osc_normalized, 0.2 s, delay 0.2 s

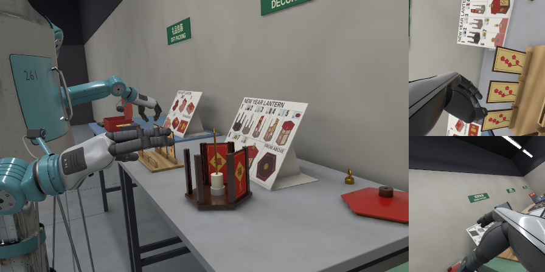R 379 -224 265, 78 61 -13, 60 -68 43, 96, tips 15 -12 123, 21 106 124, 4 106 125. L 269 676 197, 2 59 -81, -99 -11 -11, 21, tips 15 -29 125, 21 -64 125, 4 -65 125. Base. Camera 465 -773 385, 2 98 -19, 100 -4 -7

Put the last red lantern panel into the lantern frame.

[0.000, 0.000, 0.000, 0.000, 0.000, 0.000, -1.00, 0.000, 0.000, 0.000, 0.000, 0.000, 0.000, 0.000, 0.000, 0.000, -0.155, 0.167, -0.049, 0.008, 0.004, 0.144, 0.57, 0.000, 0.000, 0.000, 0.000, 0.000, 0.000, 0.000, 0.000, 0.000, 0.000, 0.000, 0.000]
